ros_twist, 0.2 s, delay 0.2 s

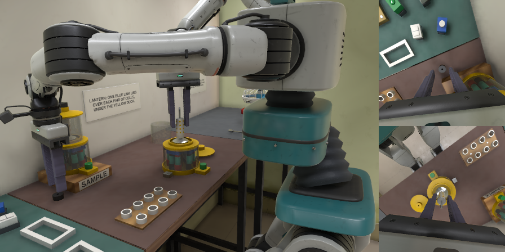R 373 2 156, 0 0 -100, 67 74 0, 34. L 560 328 45, 0 0 -100, 96 -26 0, 47. Base. Camera -83 740 367, 48 -84 -25, -87 -49 -2

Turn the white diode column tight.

right_twist: {linear: {x: 0.000, y: 0.000, z: 0.002}, angular: {x: 0.00, y: 0.00, z: 2.04}}
right_gripper: {position: 0.034}
left_twist: {linear: {x: 0.000, y: 0.000, z: 0.000}, angular: {x: 0.00, y: 0.00, z: 0.00}}
left_gripper: {position: 0.047}
cmd_vel: {linear: {x: 0.000, y: 0.000}, angular: {z: 0.00}}
